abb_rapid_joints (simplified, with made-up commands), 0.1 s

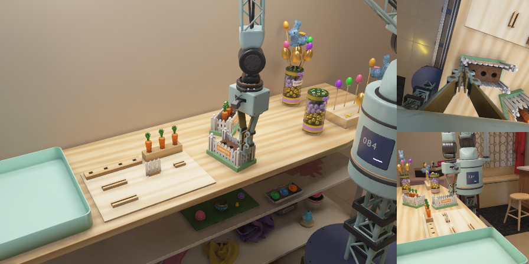R joints 32 46 137 0 -3 -42, 469 -279 837, 0 0 -100, 17 -99 0, 3. Torso joints 203. Base. Camera 1193 645 1543, -43 -76 -48, -87 50 0
MoveAbsJ [32.4,46.4,136.8,0.3,-3.4,-42.3], v10, fine, tool0;
g_MoveTo 3.4;
Set_torso [203.4];
Set_base [0.0,0.0,0.0];

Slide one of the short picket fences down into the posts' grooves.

MoveAbsJ [32.4,46.5,136.9,0.3,-3.5,-42.3], v20, fine, tool0;
g_MoveTo 18.4;
Set_base [0.1,0.1,0.0];
